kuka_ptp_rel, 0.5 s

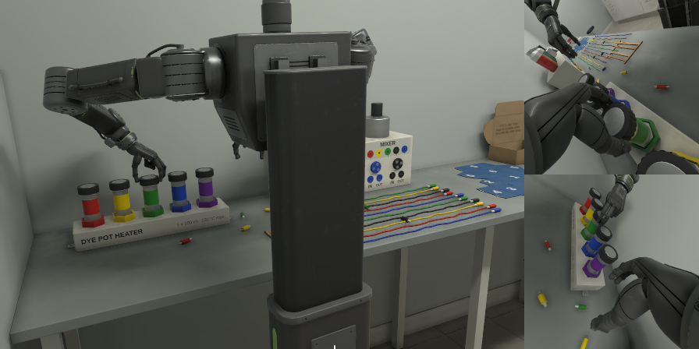R joints 104 44 -127 131 43 -37 61, 409 -71 223, 0 0 -100, 65 76 0, 66, tips 12 0 105, 20 79 105, 6 79 105, -9 34 56, -18 33 50. L joints 85 51 -109 81 131 -64 -94, 493 235 176, 0 1 -100, 29 96 1, 58, tips 12 -4 104, 20 -75 106, 5 -74 106, -8 -35 47, -18 -35 43. Torso joints 896. Base. Camera -825 452 528, 88 -40 -27, -43 -90 -4

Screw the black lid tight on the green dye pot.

R: PTP_REL {A1 -0.47, A2 -0.09, A3 -0.08, A4 -0.44, A5 -0.36, A6 0.26, A7 -0.01}
R: GRIP(66.2)
L: PTP_REL {A1 14.26, A2 6.03, A3 -20.53, A4 18.94, A5 -27.19, A6 34.46, A7 62.35}
L: GRIP(63.1)
L: SET_thumb({thumb_x 0.0, thumb_y 1.3, thumb_z 0.0})
L: SET_index({index_x -0.4, index_y -1.3, index_z 0.0})
L: SET_middle({middle_x 0.0, middle_y -1.3, middle_z 0.0})
L: SET_ring({ring_x 0.2, ring_y 1.5, ring_z 5.1})
L: SET_little({little_x -0.2, little_y 1.2, little_z 4.6})
SET_torso({t1 2.5})
